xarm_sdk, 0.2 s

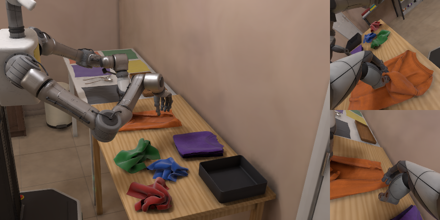R 693 -69 897, 2 3 -100, 65 76 4, 35, tips 14 25 134, 25 77 135, 7 76 135, -11 77 131. L 517 67 875, -2 11 -99, -15 98 11, 0, tips 18 -45 132, 25 -62 135, 6 -62 135, -11 -58 131. Base. Camera 280 -1733 1747, 23 87 -44, 97 -23 4
right.set_servo_cartesian([693.4, -69.0, 897.4, 177.9, -0.4, 139.8])
right.set_gripper_position(287)
right.move_thumb(14.4, 25.3, 134.1)
right.move_index(24.7, 76.5, 135.3)
right.move_middle(6.7, 76.5, 135.4)
right.move_ring(-11.4, 77.1, 131.3)
left.set_servo_cartesian([517.4, 67.1, 874.7, 173.7, -0.1, -171.1])
left.set_gripper_position(0)
left.move_thumb(17.9, -45.4, 132.3)
left.move_index(24.8, -61.8, 135.2)
left.move_middle(6.3, -61.6, 134.6)
left.move_ring(-11.0, -57.6, 130.8)
base.move(0.0, 0.0, 0.0)

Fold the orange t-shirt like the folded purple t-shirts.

right.set_servo_cartesian([715.5, -63.9, 894.3, 178.4, -0.5, 134.3])
right.set_gripper_position(296)
right.move_thumb(14.5, 25.0, 134.2)
right.move_index(24.6, 76.6, 135.3)
right.move_middle(6.7, 77.5, 135.5)
right.move_ring(-11.4, 77.2, 131.2)
left.set_servo_cartesian([517.3, 54.3, 867.0, 169.4, -0.4, -170.6])
left.move_thumb(17.9, -55.6, 128.1)
left.move_index(23.4, -53.1, 132.1)
left.move_middle(6.2, -57.7, 132.8)
left.move_ring(-11.0, -57.5, 130.9)
